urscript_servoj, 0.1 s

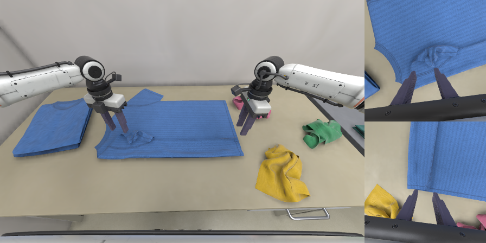R joints 83 44 -91 86 -91 88 -48, 495 -256 907, -9 0 -100, 100 1 -9, 40. L joints 86 46 -95 86 91 -86 28, 494 272 908, -9 0 -100, -22 -98 2, 50. Torso joints 403. Base. Head 0 50. Camera 147 0 1367, 64 0 -77, 0 -100 0
servoj([1.4520, 0.7661, -1.5912, 1.5020, -1.5902, 1.5338, -0.8450]) # right
rq_move(175) # right
servoj([1.4952, 0.8015, -1.6521, 1.5079, 1.5843, -1.5034, 0.4854]) # left
rq_move(156) # left
set_torso([0.403])
set_base([0.000, 0.000, 0.0000])
set_head([0.0009, 0.8736])

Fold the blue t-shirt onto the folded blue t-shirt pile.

servoj([1.4554, 0.7799, -1.5873, 1.5291, -1.5853, 1.5400, -0.8342]) # right
servoj([1.5006, 0.8228, -1.6496, 1.5384, 1.5793, -1.5064, 0.4697]) # left
set_base([0.000, 0.000, -0.0003])
